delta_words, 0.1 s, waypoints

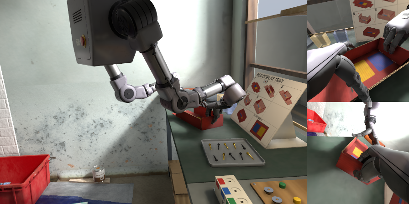R 282 411 1142, -12 98 17, -39 -21 90, 10, tips 16 38 122, 22 62 125, 5 62 125, -12 42 59, -27 38 54. L 215 401 1289, 11 89 -44, -97 1 -23, 96, tips 15 38 106, 29 -132 104, 5 -133 105, -19 -133 101, -45 -127 79. Base. Camera 450, -1 25 97, 100 5 0

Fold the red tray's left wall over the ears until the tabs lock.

R left 2 near 3 tipaway 5 tipleft 3 close 10t504519492i499486496m500486494r500500501l500500500 L left 6 down 15 near 6 tipnear 2 cw 1 tipright 1t492493504i500500500m500500501r500500500l500502502 B500500500
